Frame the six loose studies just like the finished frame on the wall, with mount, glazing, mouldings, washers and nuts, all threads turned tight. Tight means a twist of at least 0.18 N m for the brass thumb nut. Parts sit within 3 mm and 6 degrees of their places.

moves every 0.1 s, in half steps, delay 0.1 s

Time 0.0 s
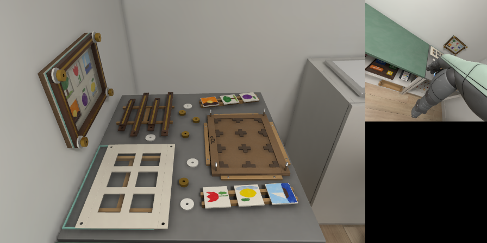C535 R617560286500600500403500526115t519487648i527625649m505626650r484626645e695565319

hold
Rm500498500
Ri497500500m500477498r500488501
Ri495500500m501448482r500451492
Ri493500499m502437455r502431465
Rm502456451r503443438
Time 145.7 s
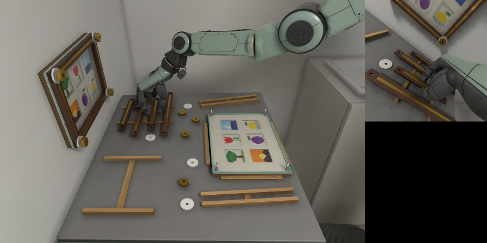C535 R468621448500600500400500504019t520536649i531574651m508575651r486548580e570543408

Rt501513496i499494498m500496497r500500496
Rt502518494i499492497m499494496
Rt501516495m499493497r500500496
Rr500500497
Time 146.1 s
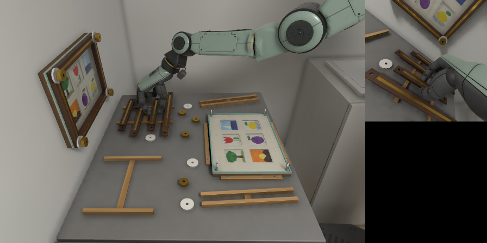C535 R469622448500600500400500504017t520538649i531574650m508574650r486549577e570543408

Rr500500497
Rr500501497
hold
Rr500501497
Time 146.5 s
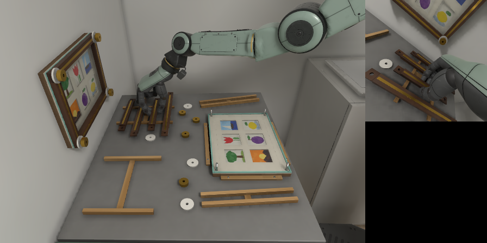C535 R469622448500600500400500504017t519538649i531574650m508574650r486549573e570543408

R500496500
R500490500r500501497
R501480498
R506468494497498501500
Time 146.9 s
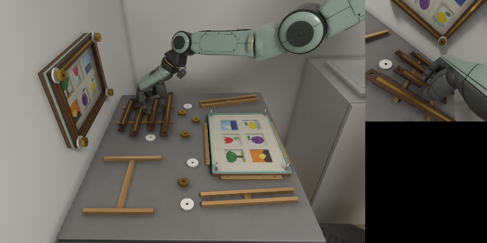C535 R468621448500600500400500504017t519538649i531574650m508574650r486550569e570543407

R512454486499492502500t502515496r500501499
R517448482500488500500
R518458481499488497500
R516470484498490499500
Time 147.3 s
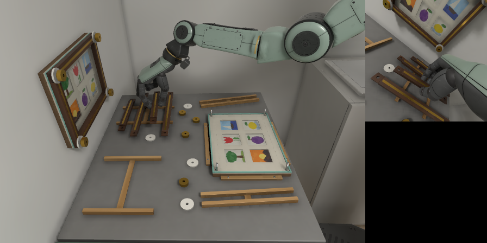C535 R471611445499600500400499499017t519538649i531574650m508574650r486551568e574548405

R508486491
hold
R500500500
hold
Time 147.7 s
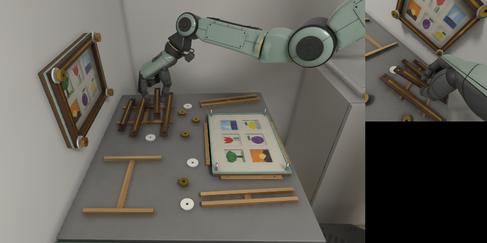C535 R473608443500600500400500494017t519538649i531574650m508574650r486551568e576550404

hold
hold
R500502500e500486500
Re500474500
Re498468499
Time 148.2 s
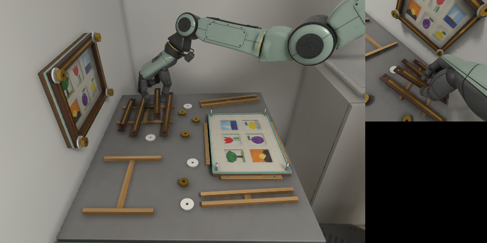C535 R473608443500600499400500495017t519538649i531574650m508574650r486551568e576549404

Re498466499
Re497462501
Re497460501
R500498500e496464502
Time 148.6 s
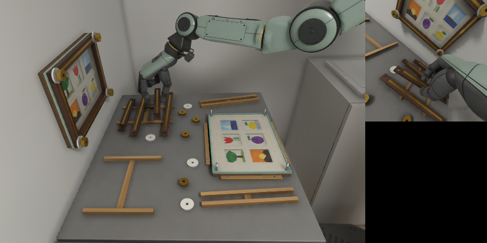C535 R473608443500600499400500494017t519538649i531574650m508574650r486551568e575541405

Re497468501
Re497476501
hold
hold
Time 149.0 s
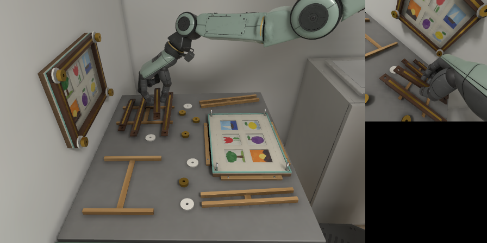C535 R473607443500600499400500494017t519538649i531574650m508574650r486551568e574534405

hold
hold
R514498486500490500500
R532498466500480500500
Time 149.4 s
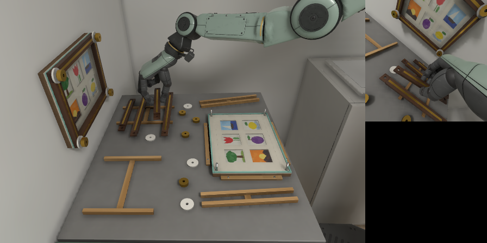C535 R473607443500600500400500493017t519538649i531574650m508574650r486552568e574534405

R553500446502468501500
R570500429500458500500
R578500420498452499500
R579500418498450499500
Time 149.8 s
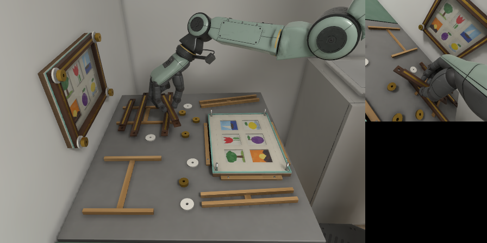C535 R486607430499600500405499467017t519538649i531574650m508574650r486552568e584544399

R579500418498450499500
R580500417499450497500
R580500417499450497500
R580502417498450499500
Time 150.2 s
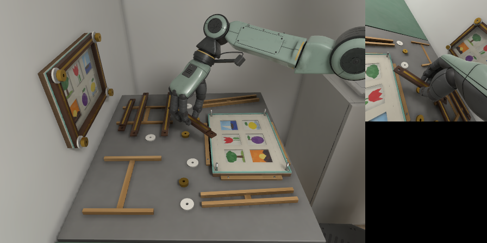C535 R503607411499600501424500435017t519538649i531574650m508574650r486552568e596553391

R579502418498448499500
R579500418498448496500
R579500418498450496500
R580502417499450497500
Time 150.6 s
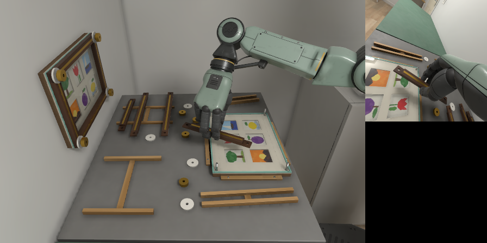C535 R520607393499600501454500411017t519538649i531574650m508574650r486551568e605559383

R579506418499452497500
R573510424497454498500
R556514441497464498500
R537514462499476497500
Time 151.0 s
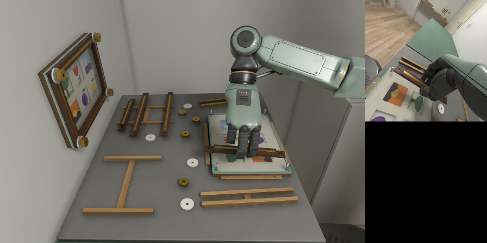C535 R537609375499600500488500401017t519538649i531574650m508574650r486552568e614563375

R517508482498488499500
R506504494498496499500
hold
R500500500
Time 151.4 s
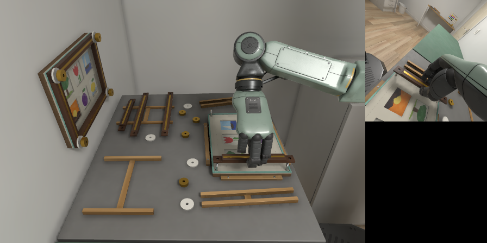C535 R540610372499600500496500400017t519538649i531574650m508574650r486552568e617563373

Ri498491497
R499502502498500499500
R499506502498502499500
R499508502498502499500
R499506502
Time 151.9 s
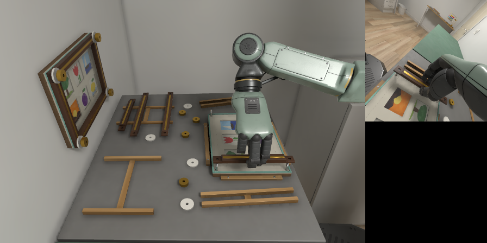C535 R540611372500600499495499400017t519538649i530573650m508574650r486552568e616563374

R499504502
hold
hold
hold
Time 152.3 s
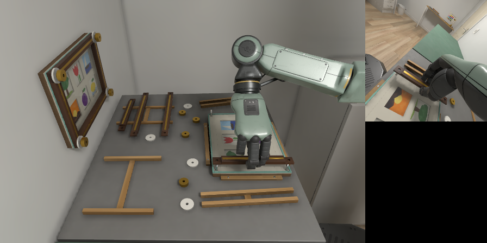C535 R540612372500600499495499400017t519538649i530573650m508574650r486552568e616563374

R500500500
R500502500497500501500
R500506500
R500508500500498500500
R500506500
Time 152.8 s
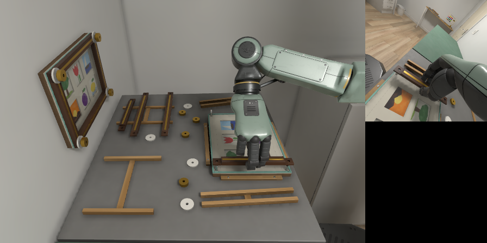C535 R540613372500600498495498400017t519538649i530573650m508574650r486552568e616563374

R500504500500500500500
hold
hold
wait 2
R500504500
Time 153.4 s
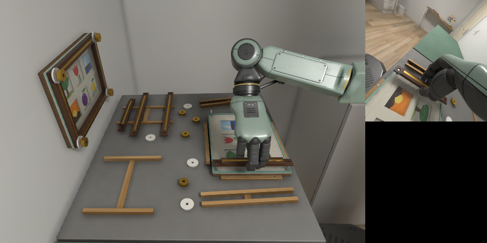C535 R540614372500600498496498400017t519538649i530573650m508574650r486552568e616563374

R500508500
R500510500
R500510500
R500510500
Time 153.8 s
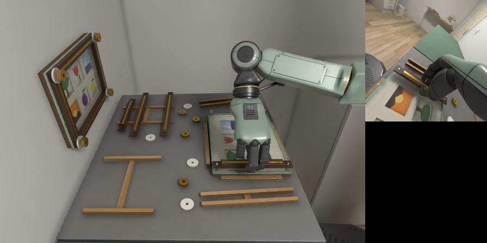C535 R540616372500600498496498400017t519538649i530573650m508574650r486552568e616563374

R500510500
R500510500
R500508500
R500504500
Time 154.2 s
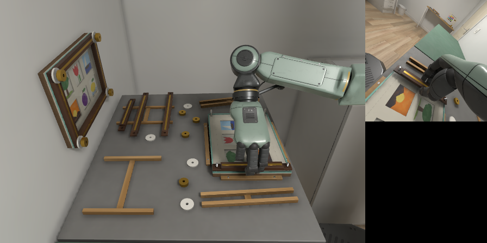C535 R540618372500600498496498400017t519538649i530573650m508574650r486552568e616563374

hold
hold
R501500498t501512497i499494498m500495499
Rt500504499i500498499m500498499
R500500500t500499500i500501500m500500499
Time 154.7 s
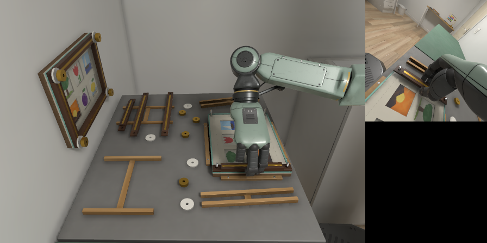C535 R540619372500600498496498400017t519537649i530574650m508574650r486552568e616563374

Rm500501500
Ri500501500m500501500
Rt500499500i500501500m500501500
Rt500497500i500503500m500503500
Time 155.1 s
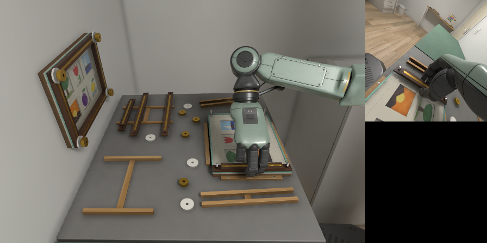C535 R540619372500600498496498400021t519536649i530575650m508576650r486552568e616563374

Rt500496500i500503500m500504500
Rm500503500r500499502
Rt500499500r500499506
Ri500501500r500497508
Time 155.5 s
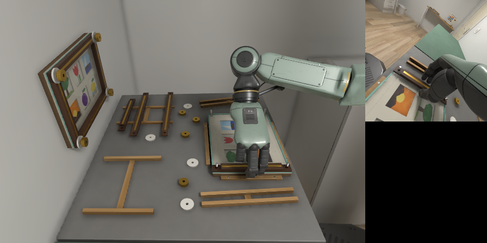C535 R540619372500600498496498400028t519532649i530578650m508579650r486551569e616563374

Rt500501500r500498508
Rr500499506
hold
hold
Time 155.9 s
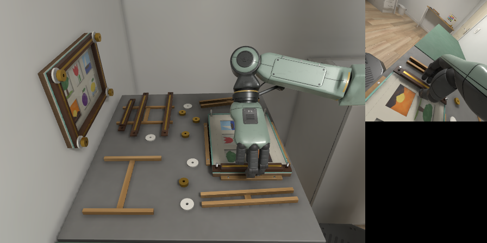C535 R540619372500600498496498400028t519533649i530579650m508579650r486548578e616563374

R501500498
R501500496
R499500494
R499498494
R500496500
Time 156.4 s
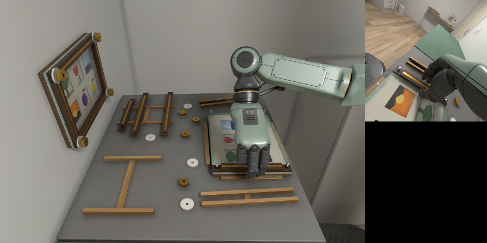C535 R540619372500600498496498400028t519533649i530579650m508579650r486549579e616563374

R501496503
R501496506
R501496506
hold
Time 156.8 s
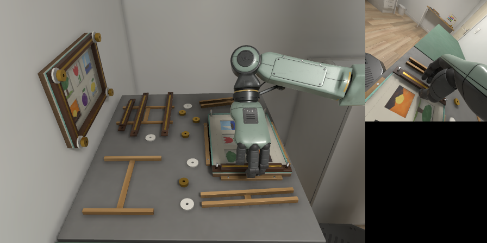C535 R540618372500600498496498400028t519533649i530579650m508579650r486549579e616563374

hold
hold
R500490500
R501476503
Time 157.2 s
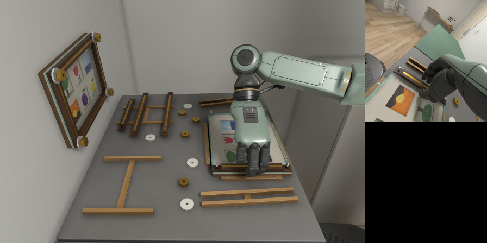C535 R540617372500600498496498400028t519533649i530579650m508579650r486549579e616563374

R496462517500506500500
R492456538500516500500
R481466567500528500500
R473478590498540499500
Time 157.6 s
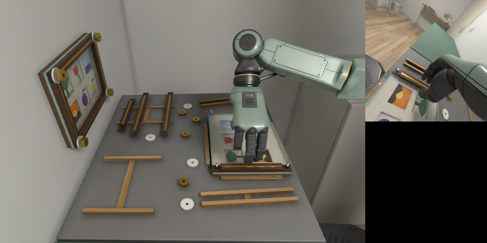C535 R539610376500600498490498401028t519533649i530579650m508579650r486549579e616563375

R465490602498548499500
R457498604500550500500
R451500602502550501500
R446500599502550501500
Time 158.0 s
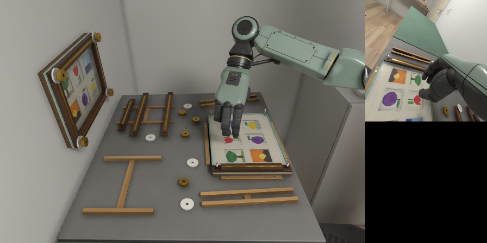C535 R532607398499600496457496410028t519533649i530579650m508579650r486549579e612561383

R439500594502550501500
R431500591502550501500
R425500587502548501500
R419500581503546502500
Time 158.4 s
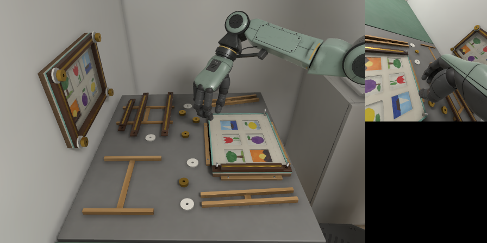C535 R517607422498600496423496436028t519533649i530579650m508579650r486549579e605557392

R413500572503542502500
R408500566503540502500
R403500558503536502500
R406500547502532504500
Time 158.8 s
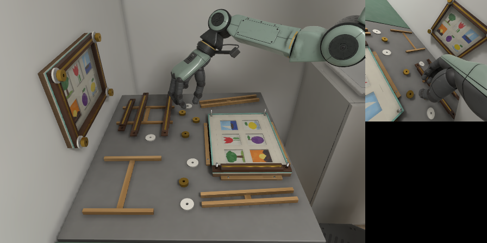C535 R498607438498600498407497463028t519533649i530579650m508579650r486549579e594549401

R423498532502524504500
R446498519503514502500
R474500507
R493500500502502501500
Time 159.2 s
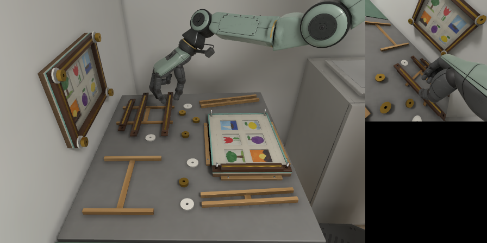C535 R483607445497600498403496478028t519533649i530579650m508579650r486549579e583539407

hold
hold
hold
R498500499
hold
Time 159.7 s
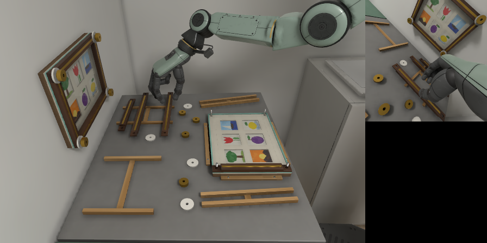C535 R483607445496600499402496478028t519533649i530579650m508579650r486549579e582539407

Re501508498
hold
Re503518499
Re503524499
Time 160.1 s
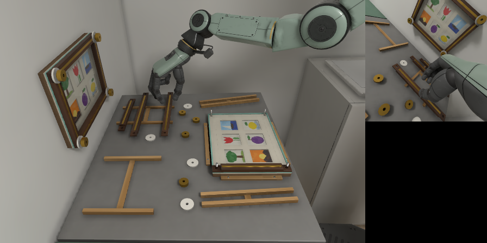C535 R483607445496600499403496478028t519533649i530579650m508579650r486549579e582540406

Re503526499
Re503524499
R500498500e503526499
Re501530498
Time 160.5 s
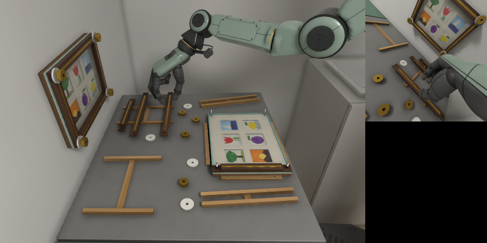C535 R483607445496600499402496478028t519533649i530579650m508579650r486549579e583546406

Re500532500
Re500534500
Re499534502
Re499534502
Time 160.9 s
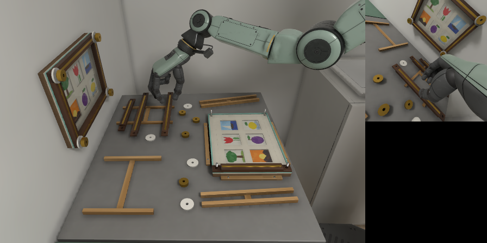C535 R483607445496600499402496478028t519533649i530579650m508579650r486549579e583553406

Re499536502
Re498538503
Re495538504
Re495536504
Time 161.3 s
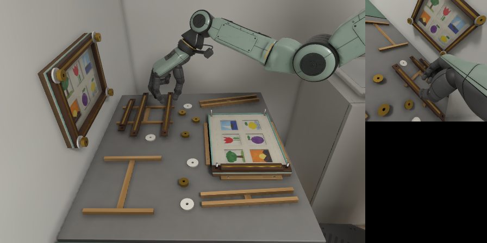C535 R483607445496600499402496478028t519533649i530579650m508579650r486549579e582561406

Re495534504
Re494534506
Re494534506
Re494534506
